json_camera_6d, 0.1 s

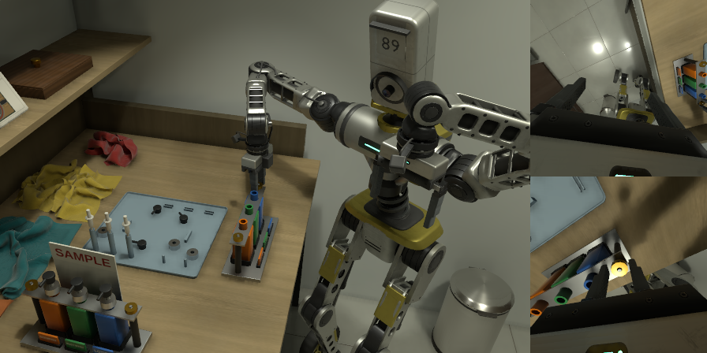R -22 24 1471, 1 83 56, 46 -50 73, 36. L 257 54 903, -4 83 55, -67 -43 61, 110. Base. Camera 977, 4 -83 -55
{"right": {"position": [-0.022, 0.024, 1.471], "rotation": [-0.885, -0.249, 0.392, 0.464, -0.500, 0.731], "gripper": 0.036}, "left": {"position": [0.257, 0.054, 0.903], "rotation": [-0.744, 0.345, -0.572, -0.667, -0.431, 0.607], "gripper": 0.110}, "base": [0.000, 0.000, 0.000]}

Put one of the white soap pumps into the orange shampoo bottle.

{"right": {"position": [-0.022, 0.016, 1.467], "rotation": [-0.886, -0.249, 0.392, 0.464, -0.500, 0.731], "gripper": 0.036}, "left": {"position": [0.257, 0.054, 0.903], "rotation": [-0.744, 0.345, -0.572, -0.667, -0.431, 0.607], "gripper": 0.110}, "base": [0.000, 0.000, 0.000]}
